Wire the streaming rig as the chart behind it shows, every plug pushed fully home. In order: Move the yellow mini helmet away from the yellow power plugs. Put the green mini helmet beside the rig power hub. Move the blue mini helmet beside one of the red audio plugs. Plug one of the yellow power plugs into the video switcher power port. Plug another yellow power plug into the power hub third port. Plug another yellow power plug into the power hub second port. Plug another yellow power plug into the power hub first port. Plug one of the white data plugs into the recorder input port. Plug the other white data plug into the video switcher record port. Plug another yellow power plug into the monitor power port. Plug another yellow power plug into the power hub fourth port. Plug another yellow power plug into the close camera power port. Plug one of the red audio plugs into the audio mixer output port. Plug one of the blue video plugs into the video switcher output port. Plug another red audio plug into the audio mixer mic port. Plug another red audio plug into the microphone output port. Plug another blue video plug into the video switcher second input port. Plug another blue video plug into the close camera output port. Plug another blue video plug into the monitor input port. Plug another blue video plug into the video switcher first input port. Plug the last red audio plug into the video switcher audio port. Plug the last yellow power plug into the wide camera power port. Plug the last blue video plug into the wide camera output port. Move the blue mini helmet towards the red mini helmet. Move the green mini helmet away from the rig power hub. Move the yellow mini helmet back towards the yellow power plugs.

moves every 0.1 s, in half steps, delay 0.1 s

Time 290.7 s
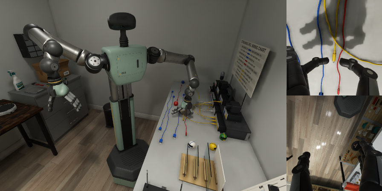C528 R392600406500600500599500510126t500425645i523574647m500574647r477574647e346509463 L585682496494600502594506467024t500522629i523399631m500480630r477399631e601576560

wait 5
L500498500
hold
hold
hold
L497512500
L493524497
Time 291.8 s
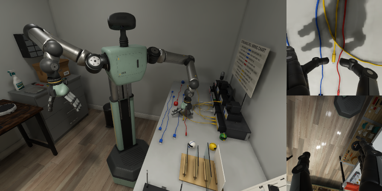C528 R392600406500600500599500510126t500425645i523574647m500574647r477574647e346509463 L585683496495600501594505467024t500522629i523399631m500480630r477399631e601576560

L493530497
L497530500
L498524501
L498516501
L497510502
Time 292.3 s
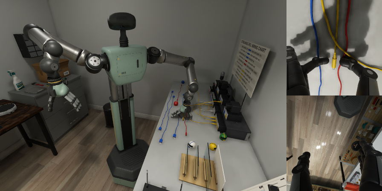C528 R392600406500600500599500510126t500425645i523574647m500574647r477574647e346509463 L585690495495600501594505467023t500521628i523399631m500480630r477399631e600580557

hold
Lt500502503
hold
Lt500503503i500498498m500502500r500498498
Lm500505500
Lt500502502
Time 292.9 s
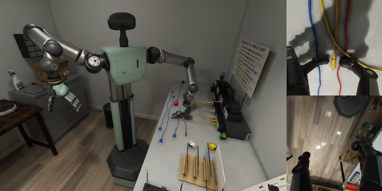C528 R392600406500600500599500510126t500425645i523574647m500574647r477574647e346509463 L585691495496600501594504467022t500521627i523399631m500481630r477400631e600580557

Lm500505500
Lm500505500
Lm500505500
Lm500505500
Lm500505500
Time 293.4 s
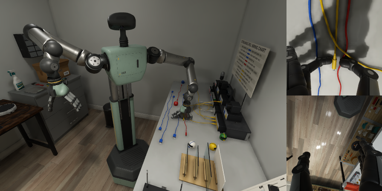C528 R392600406500600500599500510126t500425645i523574647m500574647r477574647e346509463 L585691495496600501594504467015t500521626i523400631m500488630r477400632e600580557

Lm500505500
Lm500505500
Lm500505500
Lm500505500
Lm500505500
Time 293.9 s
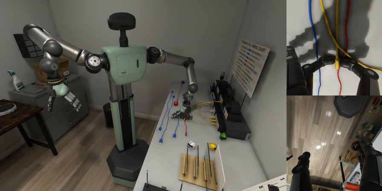C528 R392600406500600500599500510126t500425645i523574647m500574647r477574647e346509463 L585691495496600501594505467008t500521626i523400631m500495631r477400632e600580557

Lt500495501i500498498m500507496r500498498
Lt500485496i500501501m500519485r500501500
Lt500478490i500504503m500528472r500503503
Lt500476487i500506505m500530469r500505504
L494500502i500507505m500531469r500505504
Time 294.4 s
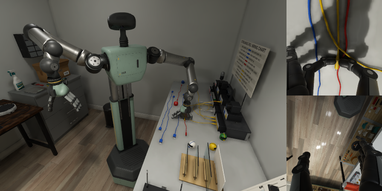C528 R392600406500600500599500510126t500425645i523574647m500574647r477574647e346509463 L585691495496600501594504467004t500519627i523403634m500497630r477404635e600580557

L492490503i500506505r500505504
L494480502t500476485i500506504m500533467r500505503
L498470501t500476484i500506504
L500462500m500534465r500503502e504480502
L498462501i500504503r500505503
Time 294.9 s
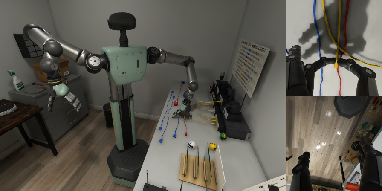C528 R392600406500600500599500510126t500425645i523574647m500574647r477574647e346509463 L584686495495600501594505467003t500516629i523411640m500496632r477411640e601578558

L500476503
hold
Li500498499r500503501
hold
Lr500503501
Lr500504502
L500484500500498500500
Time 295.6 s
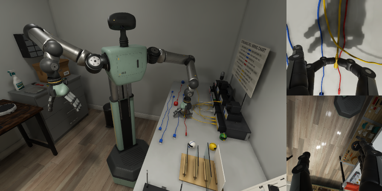C528 R392600406500600500599500510126t500425645i523574647m500574647r477574647e346509463 L584682495495600501594505467002t500516629i523413641m500496632r477418643e601575559

L503458493500496500500
L508444487500486500500
L516444484500468500500
L522452482500458500500
L530462476500454500500
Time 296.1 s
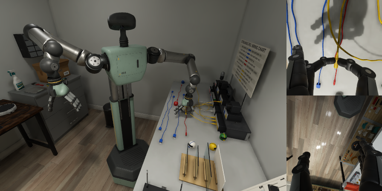C528 R392600406500600500599500510126t500425645i523574647m500574647r477574647e346509463 L586672493495600501598505479002t500516629i523413641m500496632r477421645e601572560

L535474473500454500500
L537482473500454500500
L539488472499452498500
L539494472499452498500
L541496471499454498500
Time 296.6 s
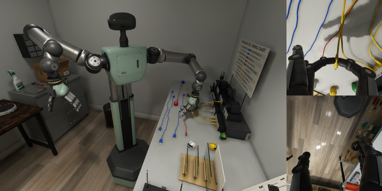C528 R392600406500600500599500510126t500425645i523574647m500574647r477574647e346509463 L596665485494600498597506523002t500516629i523413641m500496632r477421645e602572557

L542498472500454497500
L542500472502454499500
L541500471499454498500e503502470
L541502471499454498500
L541506471499452498500
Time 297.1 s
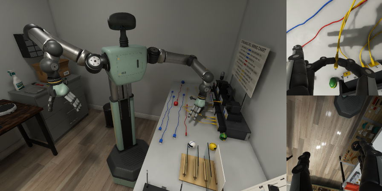C528 R392600406500600500599500510126t500425645i523574647m500574647r477574647e346509463 L608665477496600496577506563002t500516629i523413641m500496632r477421645e603573550

L541512471499454498500e504500460
L544520468500456497500
L547534466499460498500
L548558471500468500500
L545566480499478498500
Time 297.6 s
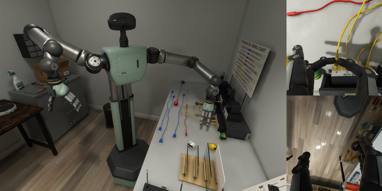C528 R392600406500600500599500510126t500425645i523574647m500574647r477574647e346509463 L620670468498600495544505590002t500516629i523413641m500496632r477421645e603575539

L533564488
L525552494
L519538496
L513524498
hold
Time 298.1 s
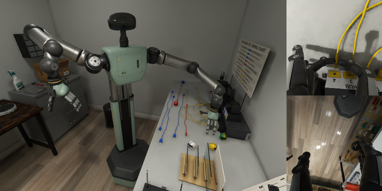C528 R392600406500600500599500510126t500425645i523574647m500574647r477574647e346509463 L630686464498600495535506594002t500516629i523413641m500496632r477421645e600583528

hold
hold
hold
L509498496500498500500
L520498490502496499500
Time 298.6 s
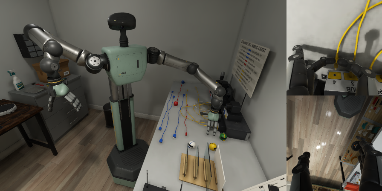C528 R392600406500600500599500510126t500425645i523574647m500574647r477574647e346509463 L630688463499600494535506593002t500516629i523413641m500496632r477421645e600584527

L519496492
L512496496499498498500
L507498500
L504498502
L506498501
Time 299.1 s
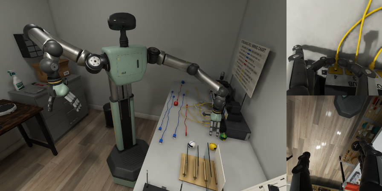C528 R392600406500600500599500510126t500425645i523574647m500574647r477574647e346509463 L635687461500600495533505594002t500516629i523413641m500496632r477421645e599584523

L507498500
L509498499
L509498499
L512498499
L516498498
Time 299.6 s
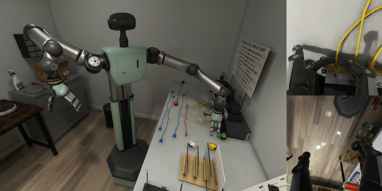C528 R392600406500600500599500510126t500425645i523574647m500574647r477574647e346509463 L636687461499600495533505594002t500516629i523413641m500496632r477421645e599584520

L518498497
L520498498
L523498498
L519498499
L519498499
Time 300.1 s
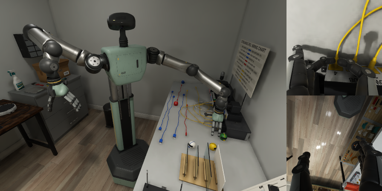C528 R391600406500600500599500510126t500425645i523574647m500574647r477574647e346509463 L638688461499600495533505594002t500516629i523413641m500496632r477421645e598584517

hold
L514498499
L510498500
L508498501
hold
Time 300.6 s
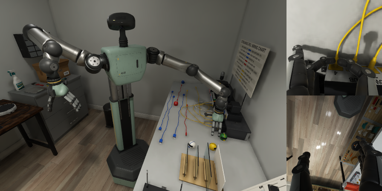C528 R392600406500600500599500510126t500425645i523574647m500574647r477574647e346509463 L638687460499600495533505594002t500516629i523413641m500496632r477421645e598584517

hold
L506498501t500482489m500529475r500501500
L504500502t500493496i500499500m500512493
Lt500501500m500501500r500499500
Lm500499500r500499500
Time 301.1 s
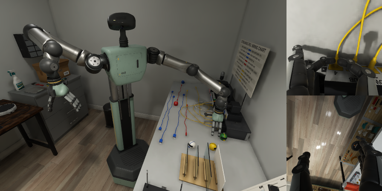C528 R392600406500600500599500510126t500425645i523574647m500574647r477574647e346509463 L638687460500600495533505594002t500516629i523413641m500496632r477422645e598584518

L502500503t500501500
L500496503t500501500i500501501
L494474505t500503499i500500501m500498499
L486450508t500506499i500495497m500493498r500492496
L466438515t500507500i500493495m500487498r500487492
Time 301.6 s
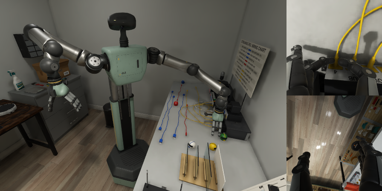C528 R392600406500600500599500510126t500425645i523574647m500574647r477574647e346509463 L637685461500600495533505594006t500518629i523412641m500494633r477421645e599583521

L445436520501498502500t500508501i500491493m500487499r500486492
L434434528501496502500t500504501i500494495r500488492
L433434531500494500500t500501500i500490491r500489491
L445428537500488500500t500498500i500490491r500494495e509458560
L462424542500484503500t500497500r500493494e509440553
